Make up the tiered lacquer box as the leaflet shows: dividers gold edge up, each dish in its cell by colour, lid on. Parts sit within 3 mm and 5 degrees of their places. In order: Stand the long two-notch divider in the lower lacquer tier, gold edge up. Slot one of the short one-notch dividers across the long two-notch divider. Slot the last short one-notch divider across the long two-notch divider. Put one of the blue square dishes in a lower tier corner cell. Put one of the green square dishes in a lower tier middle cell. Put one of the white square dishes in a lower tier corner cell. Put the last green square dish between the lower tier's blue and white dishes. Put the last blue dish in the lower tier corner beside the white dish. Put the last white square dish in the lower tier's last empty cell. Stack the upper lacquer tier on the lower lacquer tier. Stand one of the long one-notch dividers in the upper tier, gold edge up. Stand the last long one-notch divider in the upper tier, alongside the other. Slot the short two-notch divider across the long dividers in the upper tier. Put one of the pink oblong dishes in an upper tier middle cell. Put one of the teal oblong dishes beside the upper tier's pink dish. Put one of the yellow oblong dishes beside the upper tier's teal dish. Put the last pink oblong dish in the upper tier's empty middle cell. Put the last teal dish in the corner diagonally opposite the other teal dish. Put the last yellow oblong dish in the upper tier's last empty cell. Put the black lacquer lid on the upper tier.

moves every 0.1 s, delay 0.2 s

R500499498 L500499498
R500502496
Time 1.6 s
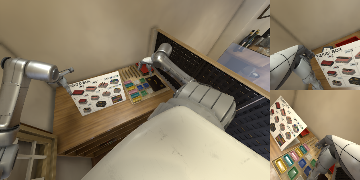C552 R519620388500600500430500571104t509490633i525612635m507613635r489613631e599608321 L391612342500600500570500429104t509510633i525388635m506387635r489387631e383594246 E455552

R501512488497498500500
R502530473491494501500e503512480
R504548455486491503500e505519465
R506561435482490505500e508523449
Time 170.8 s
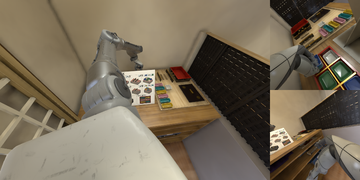C549 R536660200464552577586486550104t509490633i525612635m506613635r489613631e454607144 L505649444475597493404474492000t517458635i525443634m506443633r489457571e463550380 E564548

L500508502495497500500
L500514500
L500518499
L500519498
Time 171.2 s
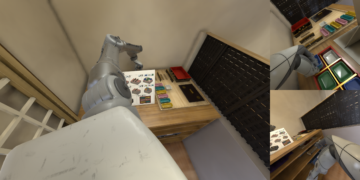C549 R536660200464552577586486550104t509490633i525612635m506613635r489613631e454607144 L505653445475596486404474490000t517458635i525443634m506443633r489457571e468557381 E564548

L500517498
L500513498
L500506498
hold
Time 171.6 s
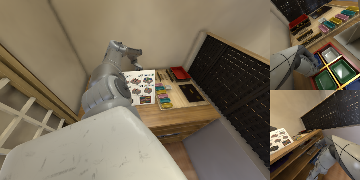C549 R536660200464552577586486550104t509490633i525612635m506613635r489613631e454607144 L505660445475596486404474490000t517458635i525443634m506443633r489457571e470563380 E564548

L499501499t502490496i499505498m499504498
Lt502492497m499506497
Lt499506500i499496500m500496500
Lt499506500
Lt499506500m501496500
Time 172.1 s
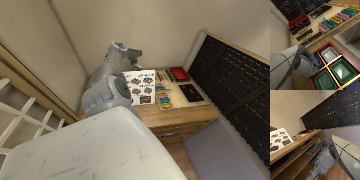C549 R536660201464552577586486550104t509490633i525612635m506613635r489613631e454607144 L505661445475596486404474490000t517458634i525442634m506443633r489457571e471564381 E564548

Lt499508500i500497500m501495501
Lt499508501i501497500m501494502
Lt498509501i501497500
Lt500502500m500498501
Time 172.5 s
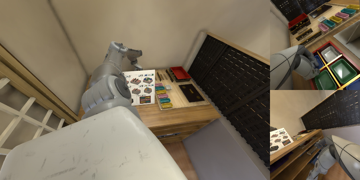C549 R536660200464552577586486550104t509490633i525612635m506613635r489613631e454607144 L505661445475596486404474490012t516466634i524438634m507438633r489457571e471565380 E564548

Lt501497500i500499501
Lt501495500i500500501m499500501
hold
Li500500501
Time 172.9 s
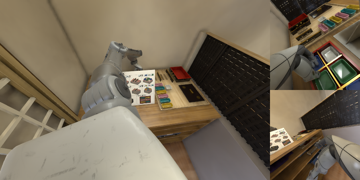C549 R536660200464552577586486550104t509490633i525612635m506613635r489613631e454607144 L505661445475596486404474490018t515469634i525435634m507434634r489457571e471564380 E564548

Li500499501
hold
Lt500498500i501500500m501500500
L498497498
L497495498
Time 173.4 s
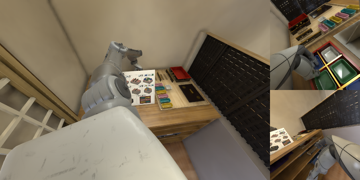C549 R536660200464552577586486550104t509490633i525612635m506613635r489613631e454607144 L505661445475596486404474490016t516466635i525435636m506434635r489457571e471564380 E564548

L498490499
L499485499
L500478498e495484502
L500471498500498500500e492476501
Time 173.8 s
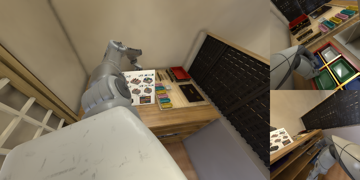C549 R536660200464552577586486550104t509490633i525612635m506613635r489613631e454607144 L505658445475596486404474490014t516464635i526435635m507434635r489457571e469561380 E564548

L500462498500495499500
L499455497501492498500
L500450496501490498500
L502447494501489497500
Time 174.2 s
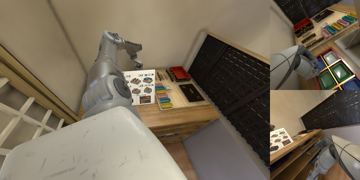C549 R536659200464552577586486550104t509490633i525612635m506613635r489613631e453607144 L505642445477596486405475483014t516464635i526435635m507434635r489457571e462547380 E564548

L505446493501488497500
L506447491501487497500
L509449486501487498500
L512451482502487498500
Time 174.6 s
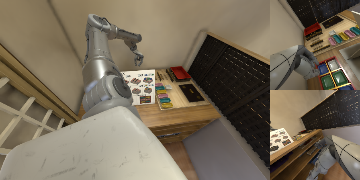C549 R536660200464552577586486550104t509490633i525612635m506613635r489613631e454607144 L507619442484597484408479466014t516464635i526435635m507434635r489457571e451530375 E564548

L517456476502487497500
L522464470502486497500
L526477464502486498500
L531488460502486498500
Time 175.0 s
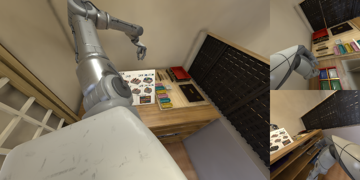C549 R536660201464552577586486550104t509490633i525612635m506613635r489613631e454607144 L514601432490598485417484447014t516464635i526435635m507434635r489457571e442517367 E564548

L535495460502486498500
L538498462502486497500
L542500465502486497500
L544500469503485498500
